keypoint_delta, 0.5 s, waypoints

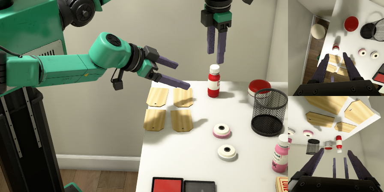R 58 646 946, 77 56 29, -28 -11 95, 80. L 163 622 1003, 0 100 0, 33 0 -94, 46. Camera 763, -3 60 80, 100 5 0

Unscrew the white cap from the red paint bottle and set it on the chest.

R538545508525456538489477524 L500500500440499509561499491
